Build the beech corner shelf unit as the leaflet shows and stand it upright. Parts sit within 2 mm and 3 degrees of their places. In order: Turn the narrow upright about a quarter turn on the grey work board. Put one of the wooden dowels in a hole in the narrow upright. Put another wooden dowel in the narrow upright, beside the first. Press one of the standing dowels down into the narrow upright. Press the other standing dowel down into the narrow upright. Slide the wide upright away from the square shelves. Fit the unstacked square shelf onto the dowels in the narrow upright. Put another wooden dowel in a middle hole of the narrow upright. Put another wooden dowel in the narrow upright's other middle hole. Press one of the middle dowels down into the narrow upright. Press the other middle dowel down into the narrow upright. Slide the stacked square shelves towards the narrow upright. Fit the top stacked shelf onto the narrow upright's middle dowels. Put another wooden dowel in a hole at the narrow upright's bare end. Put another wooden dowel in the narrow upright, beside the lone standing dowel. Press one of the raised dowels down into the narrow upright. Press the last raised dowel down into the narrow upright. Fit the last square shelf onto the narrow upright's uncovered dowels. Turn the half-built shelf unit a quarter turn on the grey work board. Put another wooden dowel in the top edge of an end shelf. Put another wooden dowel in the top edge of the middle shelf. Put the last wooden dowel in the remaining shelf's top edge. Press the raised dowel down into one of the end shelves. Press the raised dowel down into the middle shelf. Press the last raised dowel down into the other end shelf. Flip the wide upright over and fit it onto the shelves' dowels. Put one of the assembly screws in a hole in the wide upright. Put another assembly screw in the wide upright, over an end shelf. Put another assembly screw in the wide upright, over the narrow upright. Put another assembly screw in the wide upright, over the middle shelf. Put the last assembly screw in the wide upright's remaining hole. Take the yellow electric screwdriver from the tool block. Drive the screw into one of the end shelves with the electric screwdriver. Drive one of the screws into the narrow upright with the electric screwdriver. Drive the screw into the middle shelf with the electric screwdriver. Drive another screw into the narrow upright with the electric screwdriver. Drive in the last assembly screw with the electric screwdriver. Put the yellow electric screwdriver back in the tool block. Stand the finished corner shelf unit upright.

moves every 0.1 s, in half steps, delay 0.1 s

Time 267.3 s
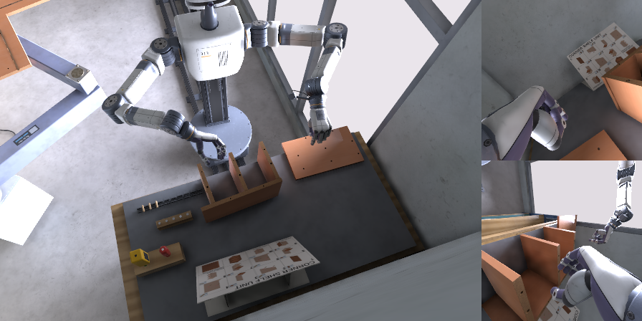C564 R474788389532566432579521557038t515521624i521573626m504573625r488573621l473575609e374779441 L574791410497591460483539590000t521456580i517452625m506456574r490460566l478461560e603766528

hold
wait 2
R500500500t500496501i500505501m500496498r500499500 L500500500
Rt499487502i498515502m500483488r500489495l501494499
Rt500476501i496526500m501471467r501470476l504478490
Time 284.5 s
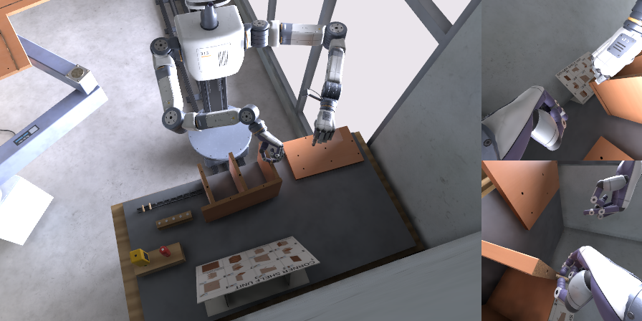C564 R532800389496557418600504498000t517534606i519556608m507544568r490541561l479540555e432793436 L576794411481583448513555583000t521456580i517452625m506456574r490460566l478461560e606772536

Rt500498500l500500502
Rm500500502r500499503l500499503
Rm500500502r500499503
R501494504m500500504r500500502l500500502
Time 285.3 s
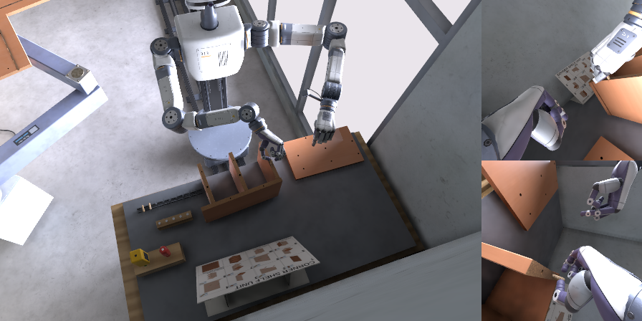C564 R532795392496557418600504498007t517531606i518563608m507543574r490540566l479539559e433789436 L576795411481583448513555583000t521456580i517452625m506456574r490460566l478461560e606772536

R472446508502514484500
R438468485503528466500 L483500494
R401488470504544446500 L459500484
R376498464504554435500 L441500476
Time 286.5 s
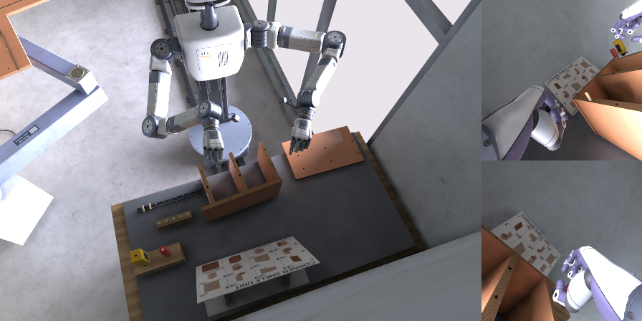C564 R471785378496570429508429430007t517531606i518563608m507543574r490540566l479539559e403818443 L548794400481583448513555583000t521456580i517452625m506456574r490460566l478461560e600770516

R375502465497572439500e508522511 L480502491
R377500466495574441500e517510503
R375500465494576442500e521502499
R373500464494576442500e531496495
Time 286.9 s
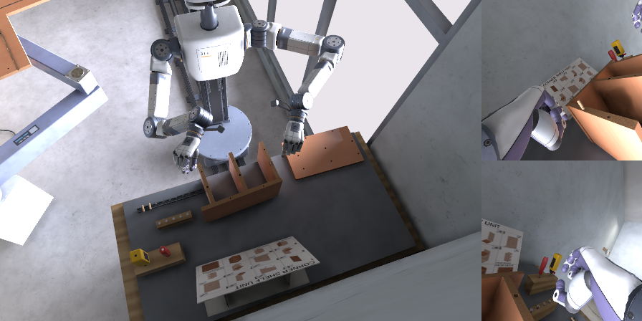C564 R444785371493571430444439444007t517531606i518563608m507543574r490540566l479539559e405821444 L544795398481583448513555583000t521456580i517452625m506456574r490460566l478461560e600770514

R373500464497576442500e537486489
R373502464497576442500
R373502464495576441500
R385518467495570446500
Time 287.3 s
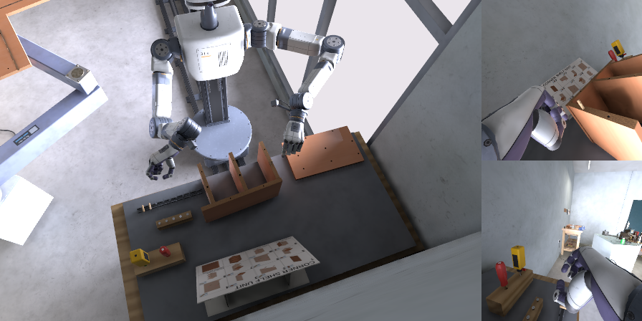C564 R418785363487573433405471487007t517531606i518563608m507543574r490540566l479539559e412816441 L544795398481583448513555583000t521456580i517452625m506456574r490460566l478461560e600770514

R401544473498558455500
R434580481498540469500
R469610491500520486500e491546522
R493632496
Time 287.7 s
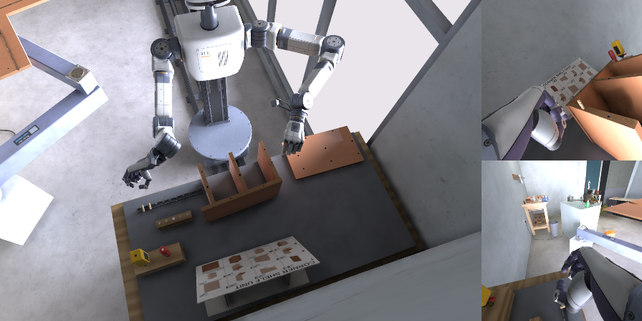C564 R400796358485576437403500523007t517531606i518563608m507543574r490540566l479539559e413818442 L544795398481583448513555583000t521456580i517452625m506456574r490460566l478461560e600771514

R500632500500500500500
R501634501
R501632501
R500618500e494548540
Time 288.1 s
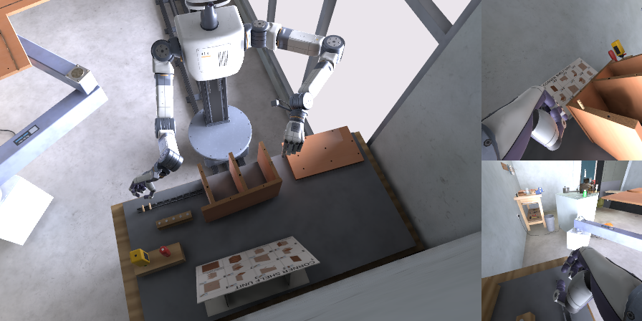C564 R400824358485577438403500524007t517531606i518563608m507543574r490540566l479539559e412832451 L544795398481583448513555583000t521456580i517452625m506456574r490460566l478461560e600770514

R500592500e494532528
R500558500e495518518
R503524500
hold
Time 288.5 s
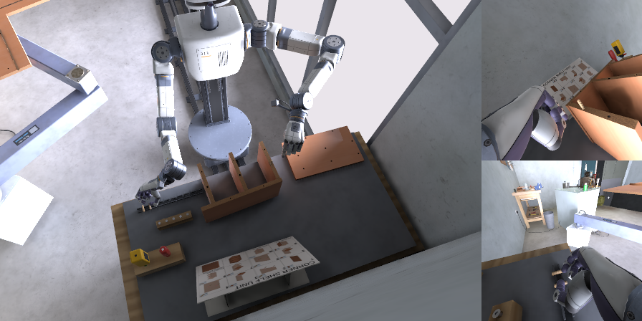C564 R400841358485577438403500524007t517531606i518563608m507543574r490540566l479539559e411837455 L544795398481583448513555583000t521456580i517452625m506456574r490460566l478461560e600770514

hold
hold
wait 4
R499510499
R499522499
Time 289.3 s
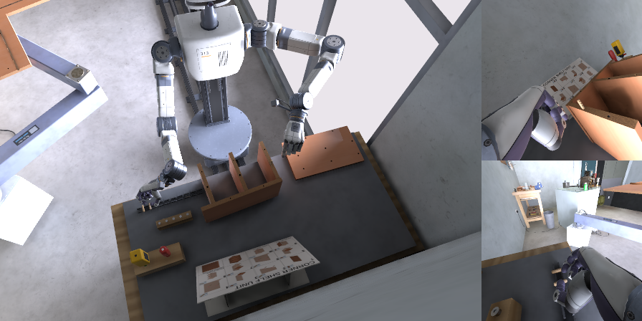C564 R400841358485577438403500524007t517531606i518563608m507543574r490540566l479539559e411837455 L544795398481583448513555583000t521456580i517452625m506456574r490460566l478461560e600770514

R500524500
R500518500
hold
hold
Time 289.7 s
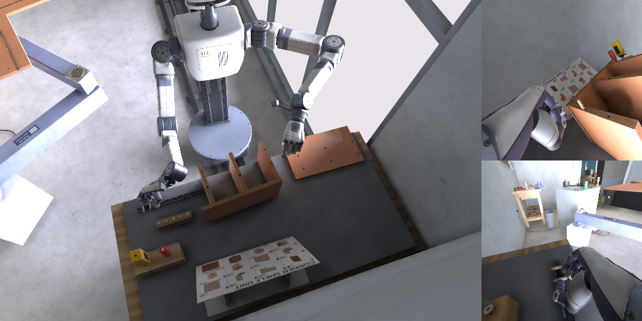C564 R400845358485577438403500524007t517531606i518563608m507543574r490540566l479539559e411838457 L544795398481583448513555583000t521456580i517452625m506456574r490460566l478461560e600770514

hold
Rt501504500i501495500
hold
Ri500495500
Rt500502500i500495500
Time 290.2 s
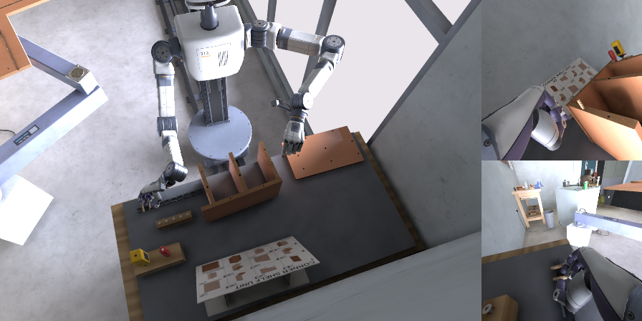C564 R400845358485577438403500524002t518535606i519559608m507543574r490540566l479539559e411838457 L544795398481583448513555583000t521456580i517452625m506456574r490460566l478461560e600770514

Ri500495500
Rt500497500i501495500
Rt500498500
Rt500501499i500499498m500500499r500500499l500500499
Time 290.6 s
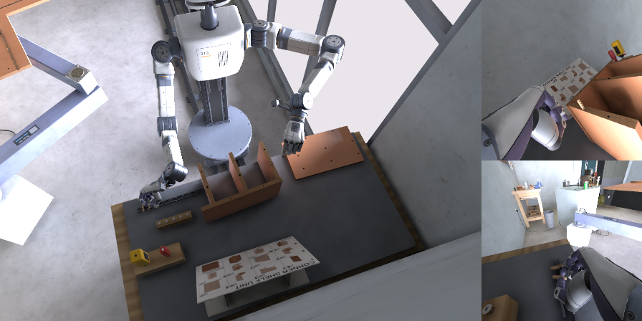C564 R400845358485577438403500524000t518534606i519554608m507543574r490540566l479539559e411838457 L544795398481583448513555583000t521456580i517452625m506456574r490460566l478461560e600770514

R500496500i500500499m500500497r500500497l500500498
R500488500t500503499i500499499l501500497
R500478500m500500497r500500497
R500470500m500500497r500501498l500501498
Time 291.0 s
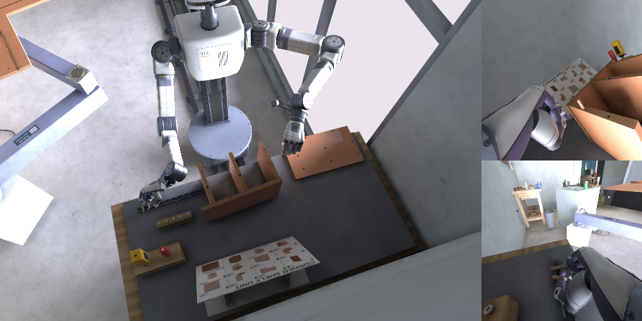C564 R400843358485577438403500524000t518535606i519554607m507544571r490540563l479539557e411837456 L544795398481583448513555583000t521456580i517452625m506456574r490460566l478461560e600770514

R500458500i500497499r499501498
R500442500l500501499
R500418500m500500499
R500392500
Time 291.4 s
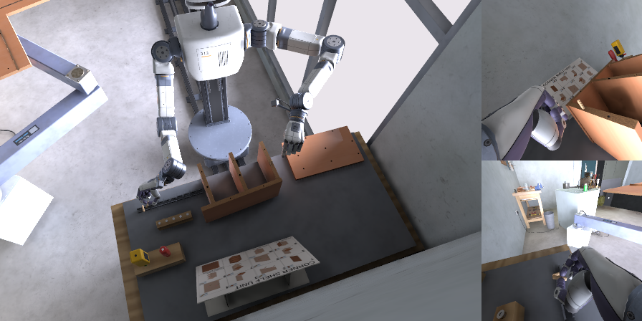C564 R400833358485577438403500524000t518535606i519553608m507544569r490541561l478540555e412833452 L544795398481583448513555583000t521456580i517452625m506456574r490460566l478461560e600770514

R500374500e498442455
R500368500
R504368501500498503500e518432458
R513372502501490507500e526438466
